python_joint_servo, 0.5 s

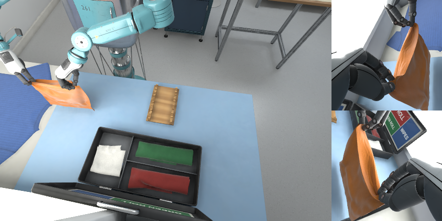R joints 67 52 -61 106 71 -61 7, 514 -188 1069, 5 5 -100, 74 67 7, 0, tips 15 44 122, 22 51 124, 4 54 124. L joints 104 27 -107 99 73 -41 38, 515 10 1082, 5 -5 -100, -69 72 -7, 0, tips 15 -44 122, 22 -56 125, 4 -55 124. Torso joints 391. Base. Camera 894 441 1683, -46 -4 -89, -14 99 3
right.servo_j([1.161, 0.912, -1.056, 1.850, 1.248, -1.057, 0.121])
right.gripper.move(0.000)
right.move_thumb(0.015, 0.044, 0.122)
right.move_index(0.022, 0.051, 0.124)
right.move_middle(0.004, 0.054, 0.124)
left.servo_j([1.809, 0.464, -1.864, 1.723, 1.268, -0.708, 0.657])
left.gripper.move(0.000)
left.move_thumb(0.015, -0.044, 0.122)
left.move_index(0.022, -0.056, 0.125)
left.move_middle(0.004, -0.055, 0.124)
torso.move(0.391)
base.move(0.000, 0.000, 0.000)

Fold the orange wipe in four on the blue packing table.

right.servo_j([1.241, 0.810, -1.045, 1.662, 1.302, -1.102, 0.017])
right.move_thumb(0.017, 0.055, 0.117)
right.move_index(0.021, 0.044, 0.120)
right.move_middle(0.004, 0.051, 0.123)
left.servo_j([1.819, 0.411, -1.836, 1.533, 1.461, -0.709, 0.435])
left.move_thumb(0.017, -0.056, 0.117)
left.move_index(0.020, -0.045, 0.121)
left.move_middle(0.004, -0.052, 0.123)
